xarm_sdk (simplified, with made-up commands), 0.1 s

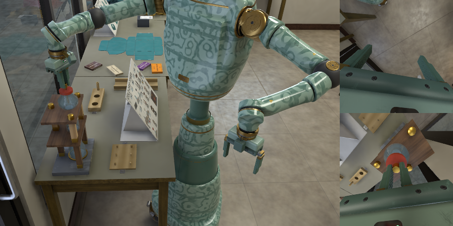R 551 -282 406, -1 1 -100, 96 28 0, 16. L 330 420 290, 0 0 -100, 0 100 0, 110. Base. Camera 1099 753 1051, -62 -53 -58, -67 74 3
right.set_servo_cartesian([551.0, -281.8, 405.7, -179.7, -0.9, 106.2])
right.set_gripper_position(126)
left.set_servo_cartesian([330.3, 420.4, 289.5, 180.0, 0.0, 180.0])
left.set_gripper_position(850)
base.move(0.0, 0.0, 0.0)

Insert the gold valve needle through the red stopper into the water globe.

right.set_servo_cartesian([551.4, -281.7, 391.3, -179.7, -0.9, 106.3])
right.set_gripper_position(0)
left.set_servo_cartesian([330.1, 420.4, 289.6, 180.0, 0.0, 180.0])
